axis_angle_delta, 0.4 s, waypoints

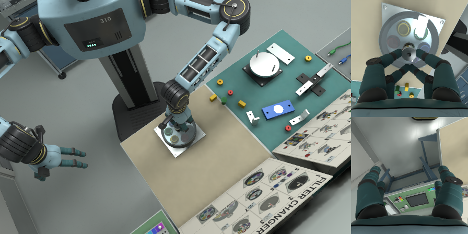R 527 -215 234, 0 0 -100, 0 100 0, 112, tips 19 -66 131, 19 66 131, -19 66 131, -19 -66 131. L 435 178 77, -1 0 -100, -85 -53 1, 22, tips 19 18 130, 19 -20 131, -19 -5 130, -19 4 130. Base. Camera 827 139 995, -41 3 -91, 28 96 -10

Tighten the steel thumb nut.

right position: 0.0 0.0 0.0
left position: 1.1 0.4 0.0; rotation: 0.00 -0.01 -1.00 35.7; gripper: 0.7; thumb: 0.0 -3.0 -1.7; index: 0.0 4.5 -3.2; middle: 0.0 4.1 -3.9; ring: 0.0 -4.0 -3.8
base: 0.0 0.0 0.0
